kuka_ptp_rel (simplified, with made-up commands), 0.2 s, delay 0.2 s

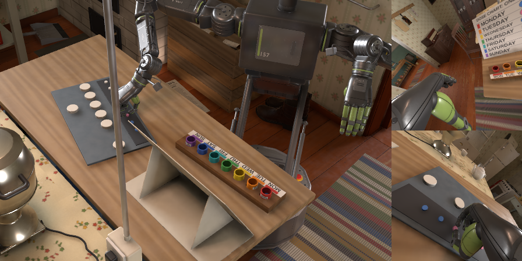R joints 66 101 -94 124 34 -60 93, 330 -515 11, 2 -3 -100, 69 -73 4, 1, tips 18 35 106, 19 57 108, 6 43 70, -10 40 62, -21 39 56. L joints 92 61 -59 120 76 -98 53, 436 246 285, 0 0 -100, -100 0 0, 96, tips 15 12 123, 21 -106 124, 4 -106 125, -13 -107 122, -28 -104 102. Torso joints 338. Base. Camera 1689 77 1262, -72 -17 -67, -26 96 4

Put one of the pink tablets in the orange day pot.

R: PTP_REL {A1 0.22, A2 0.45, A3 0.66, A4 0.34, A5 0.81, A6 -0.33, A7 -0.79}
R: GRIP(0.0)
R: SET_middle({middle_x 0.0, middle_y 0.1, middle_z -1.2})
